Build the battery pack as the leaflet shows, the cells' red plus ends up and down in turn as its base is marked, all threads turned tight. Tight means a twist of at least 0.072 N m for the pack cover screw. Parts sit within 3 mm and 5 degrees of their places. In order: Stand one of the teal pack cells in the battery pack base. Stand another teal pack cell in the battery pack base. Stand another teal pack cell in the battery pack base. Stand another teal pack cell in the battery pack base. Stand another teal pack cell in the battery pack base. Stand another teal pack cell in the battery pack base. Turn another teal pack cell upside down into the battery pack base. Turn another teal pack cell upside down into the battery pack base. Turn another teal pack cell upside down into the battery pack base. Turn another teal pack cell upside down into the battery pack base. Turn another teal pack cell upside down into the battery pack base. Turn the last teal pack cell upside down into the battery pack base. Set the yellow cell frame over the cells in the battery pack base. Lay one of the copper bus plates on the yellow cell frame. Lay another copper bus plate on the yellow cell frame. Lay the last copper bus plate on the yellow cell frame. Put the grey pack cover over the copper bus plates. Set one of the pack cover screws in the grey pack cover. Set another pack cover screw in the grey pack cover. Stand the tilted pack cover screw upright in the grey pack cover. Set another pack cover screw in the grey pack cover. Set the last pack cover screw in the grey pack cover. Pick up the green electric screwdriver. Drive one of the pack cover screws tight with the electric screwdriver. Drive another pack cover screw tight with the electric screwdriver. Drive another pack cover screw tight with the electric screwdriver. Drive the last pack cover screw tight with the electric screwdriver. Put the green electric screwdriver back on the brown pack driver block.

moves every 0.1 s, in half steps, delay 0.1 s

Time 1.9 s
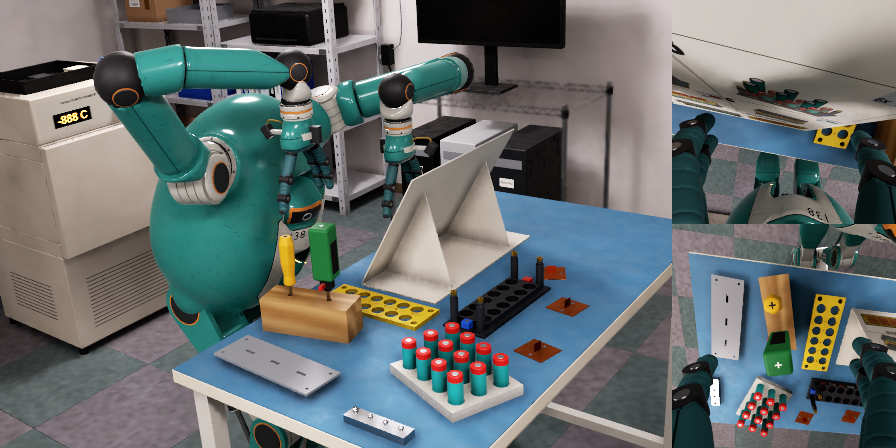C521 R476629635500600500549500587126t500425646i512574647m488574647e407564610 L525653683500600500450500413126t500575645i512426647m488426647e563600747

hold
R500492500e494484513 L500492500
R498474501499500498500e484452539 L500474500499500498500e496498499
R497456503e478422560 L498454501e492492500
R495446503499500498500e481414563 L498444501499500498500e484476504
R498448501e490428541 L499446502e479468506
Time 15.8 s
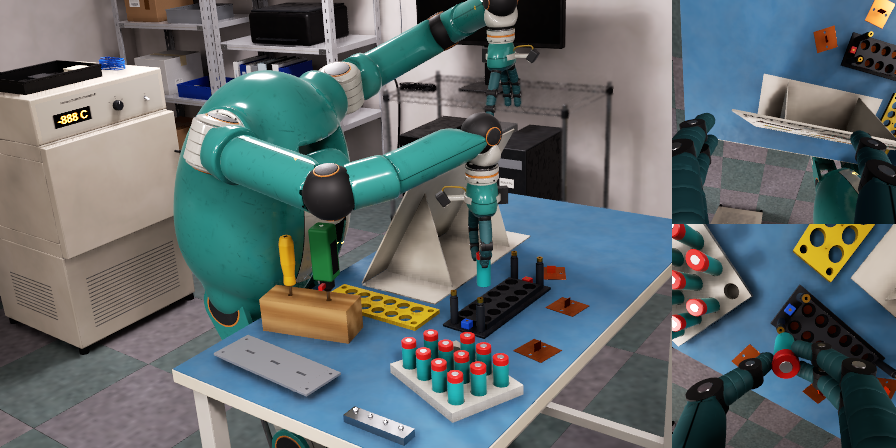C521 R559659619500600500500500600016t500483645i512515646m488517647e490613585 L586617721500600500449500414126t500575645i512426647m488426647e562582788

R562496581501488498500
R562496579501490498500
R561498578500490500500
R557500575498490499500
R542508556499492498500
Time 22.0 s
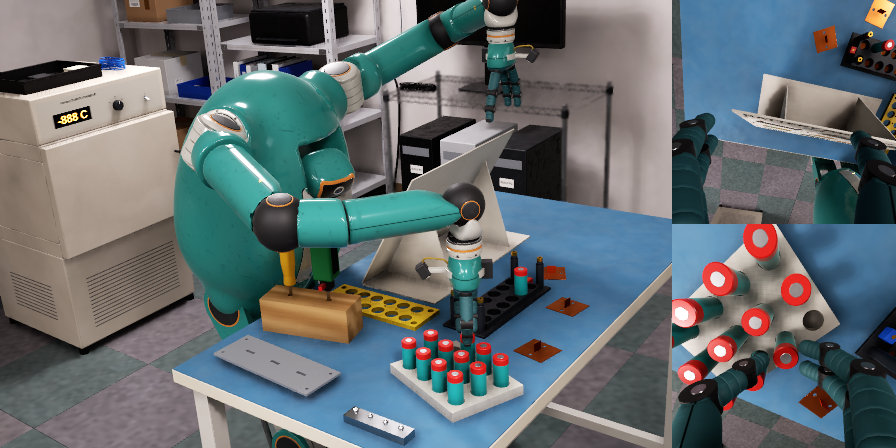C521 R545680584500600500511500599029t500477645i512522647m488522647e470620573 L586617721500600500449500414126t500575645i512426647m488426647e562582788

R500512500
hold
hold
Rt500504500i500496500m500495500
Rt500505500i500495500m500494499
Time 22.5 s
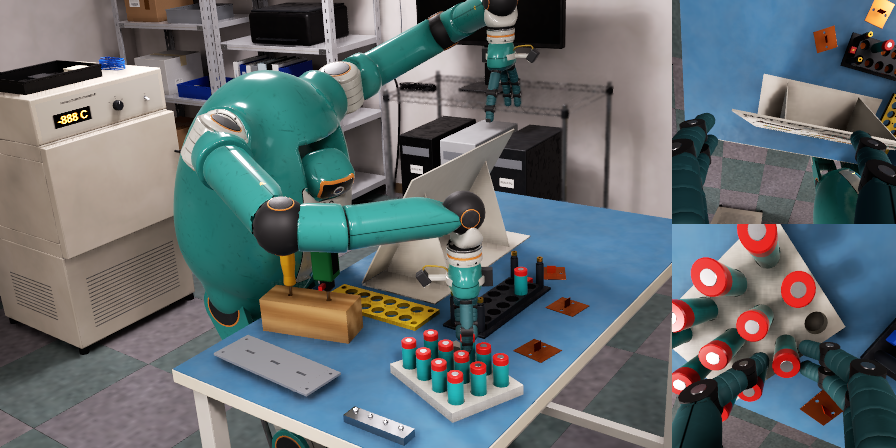C521 R544683584500600500511499599028t500477645i512522647m488522647e470622574 L586617721500600500449500414126t500575645i512426647m488426647e562582788

Rt500505500i500495500m500494499
Rt500505500i500495500m500494500
Rt500499500i500495500m500499500
Rt500501500i500499500
Rt500508497i500496498m500494497
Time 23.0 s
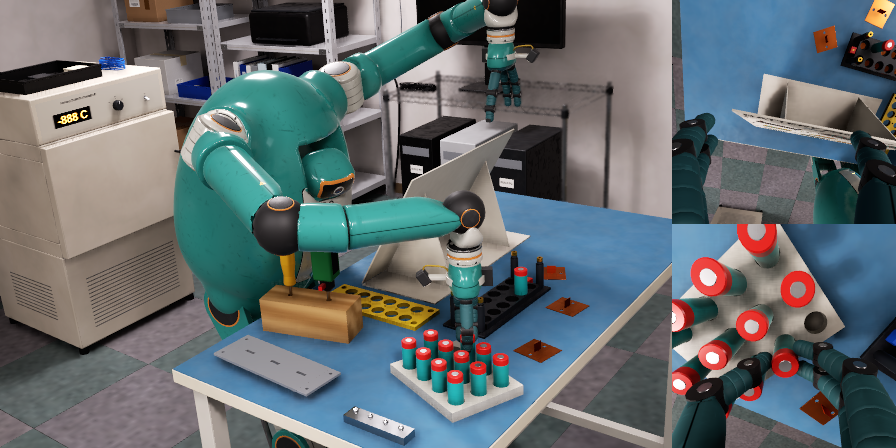C521 R545683584500600500511499599020t500480646i512516647m488518647e470622574 L586617721500600500449500414126t500575645i512426647m488426647e562582788

Rt500515494i500492496m500490496
R500496500i500492497
R500476500t500512495
R501452502m500490497
R502424507i500492497
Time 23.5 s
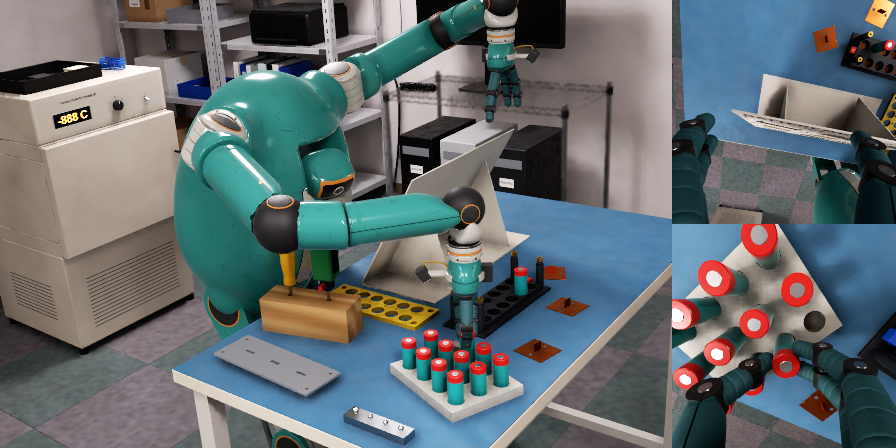C521 R545678584501600500511500599017t500483645i512516646m488517646e470619573 L586617721500600500449500414126t500575645i512426647m488426647e562582788

R506408514t500512495i500491497m500489496
R519418543500496500500t500514495i500490497m500488496
R531444574500492500500t500516494i500489496m500486495
R537472594499490502500i500488496
R540492599499490502500t500516493
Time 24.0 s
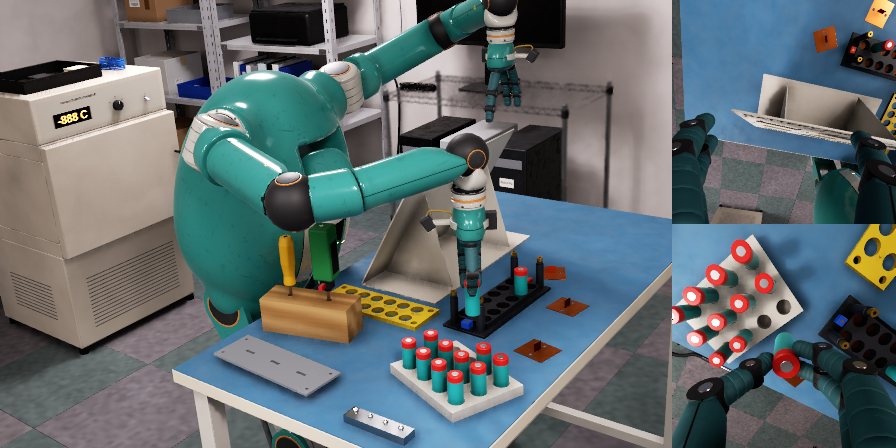C521 R549661595501600500507500600016t500483645i512516646m488517647e476612575 L586617721500600500449500414126t500575645i512426647m488426647e562582788

R542498600502488501500
R541498602502488501500
R541500602500490500500
R541500602501490498500
R541500602501488498500
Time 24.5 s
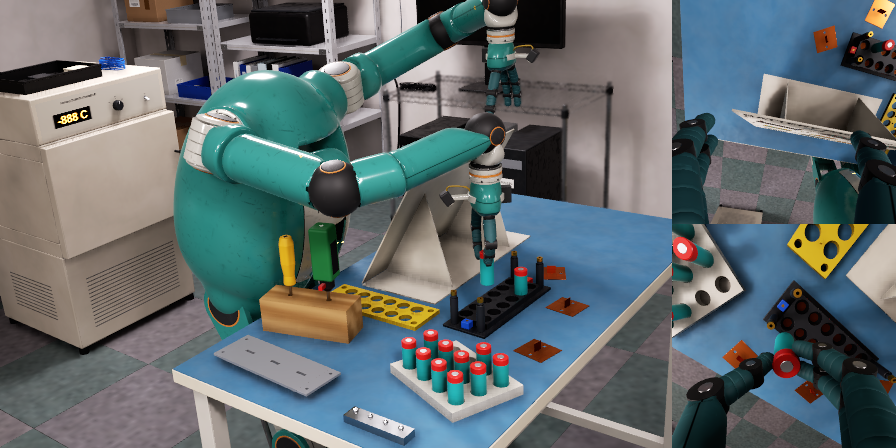C521 R560660623500600500496500600016t500483645i512516646m488517647e493612588 L586617721500600500449500414126t500575645i512426647m488426647e562582788

R542498600500488500500
R540500599502490501500
R537504594502490499500
R529512573501492498500
R519516547
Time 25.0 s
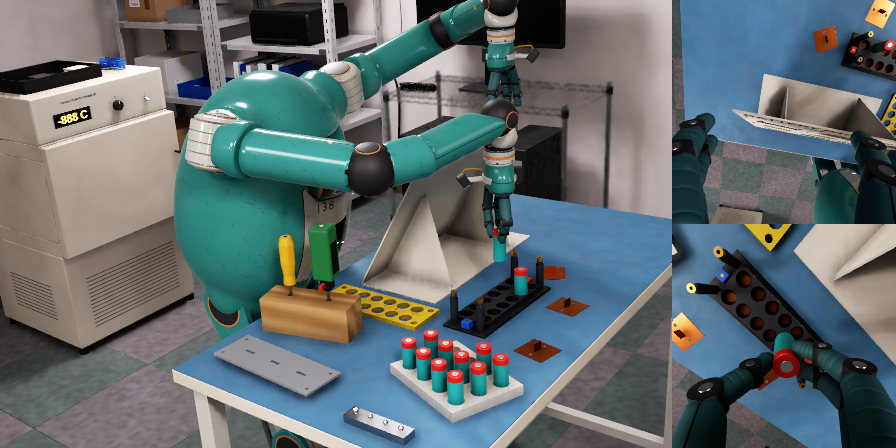C521 R571661650500600501486499599016t500483645i512516646m488517647e508611607 L586617721500600500449500414126t500575645i512426647m488426647e562582788

R508512521500498500500
R502504507
hold
R500500500
R500502500
R501516498502500499500
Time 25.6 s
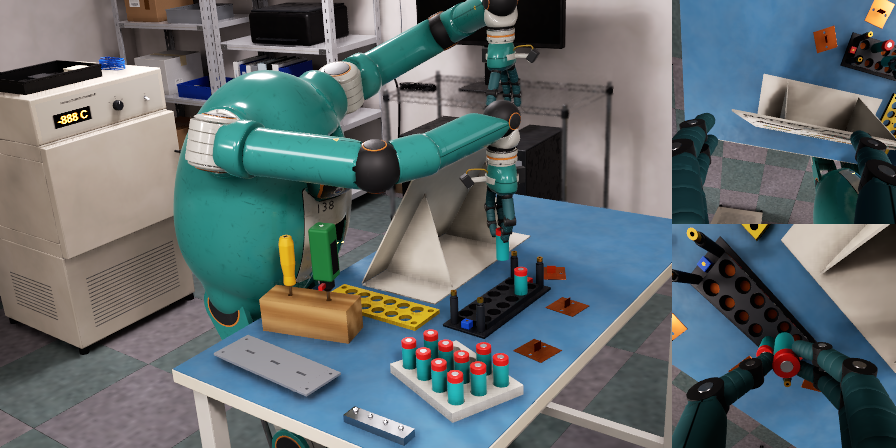C521 R573663654500600501485499599016t500483645i512516646m488517647e510612613 L586617721500600500449500414126t500575645i512426647m488426647e562582788

R499534498
R499546498502500501500
R500552500
R499550502
R499542502
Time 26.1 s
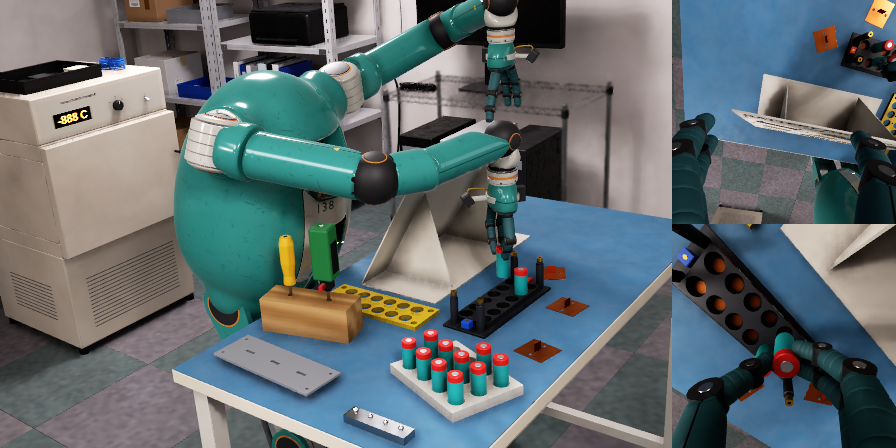C521 R573675654500600503485497599016t500483645i512516646m488517647e509619613 L586617721500600500449500414126t500575645i512426647m488426647e562582788

R500528500
R500516500
R500510500
R500510500
R500508500
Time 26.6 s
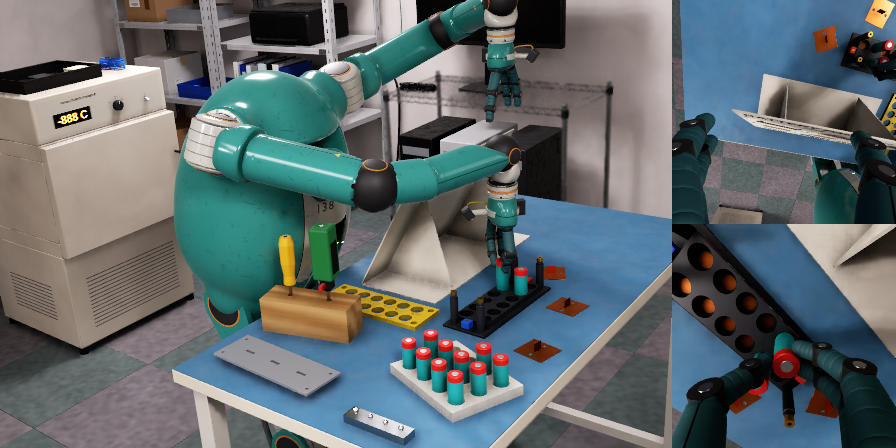C521 R573680654500600503485497599016t500483645i512516646m488517647e509621614 L586617721500600500449500414126t500575645i512426647m488426647e562582788

hold
hold
hold
R500506500
R500512500t500512495i500490496m500489496
R498510499t500504499i500497499m500496499
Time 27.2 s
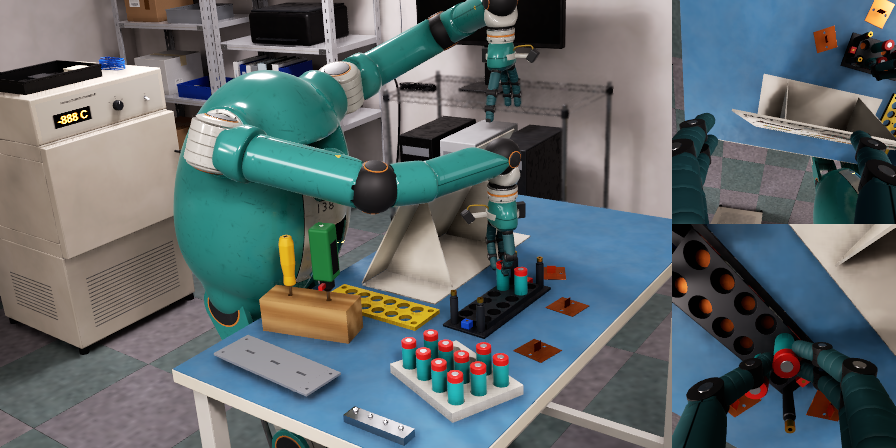C521 R573682654500600503485497599016t500483645i512516646m488517647e509622614 L586617721500600500449500414126t500575645i512426647m488426647e562582788

Rt500499500i500501500m500501500
Rt500498500i500502500m500502500
Rt500497500i500503500m500503500
Rt500497500i500504500m500503500
Ri500503500
Ri500503500
R502496501t500499500
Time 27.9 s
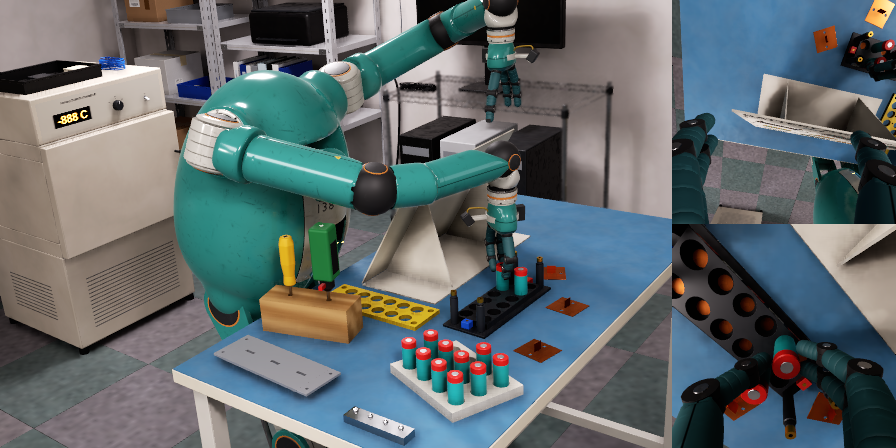C521 R573683654500600503485497599025t500479645i512520647m488521647e509622614 L586617721500600500449500414126t500575645i512426647m488426647e562582788

R502476501t500499500
R499454496t500498500m500501500
R490444470500502500500
R484446441500506500500
R477466414500508500500 L501500498
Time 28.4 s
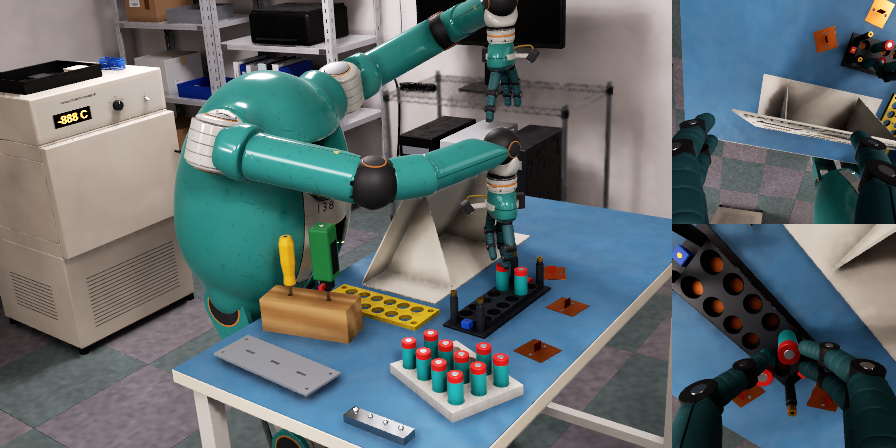C521 R572673650500600502486498599029t500477645i512522647m488523647e507617608 L586617722500600500449500414126t500575645i512426647m488426647e562582788

R472488398499510502500
R467500390499510502500
R469498393498510499500
R470498395498510501500e452504444
R469500391499510502500e450504450
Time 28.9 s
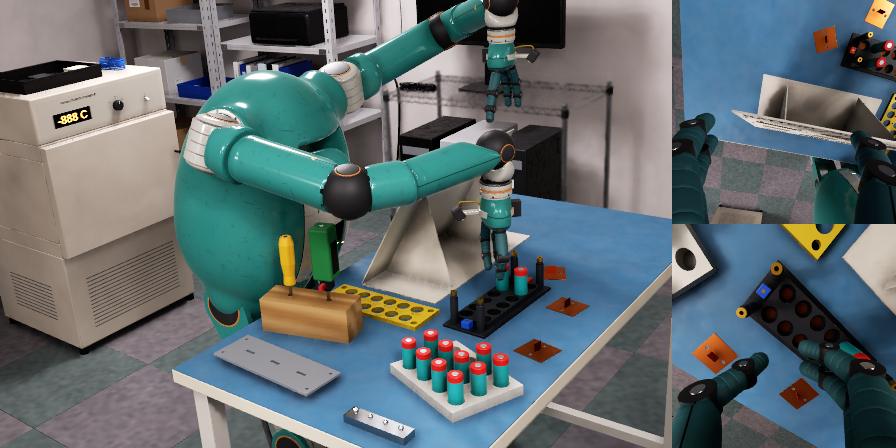C521 R565670625501600502494498600029t500476645i512522647m488523647e496616592 L586617721500600500449500414126t500575645i512426647m488426647e562582788

R469500391500510500500
R471496394498510499500
R468500395498510501500
R470502395498510501500
R472504396498510499500
